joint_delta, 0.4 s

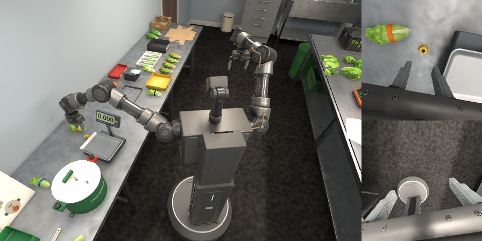R joints 144 10 -146 65 -85 63 120, 565 -285 362, 0 0 -100, 0 -100 0, 110. L joints -39 132 -63 66 29 53 -78, 306 818 122, 0 0 -100, -51 -86 0, 43. Torso joints 636. Base. Camera -646 267 1146, 68 -9 -73, -11 -99 2

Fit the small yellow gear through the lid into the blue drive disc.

R500501500501500500500500 L419473556485509450460500 B500500500
